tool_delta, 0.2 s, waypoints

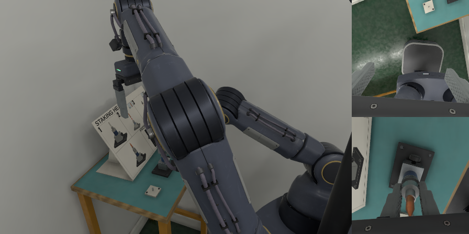R -82 636 880, 0 100 -1, 100 0 -6, 25. L -93 272 577, 0 100 0, 74 0 67, 110. Base. Camera 736, -2 47 88, 100 5 0

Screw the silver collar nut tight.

R501499499500501556494 L500500499500500500500 B500500500
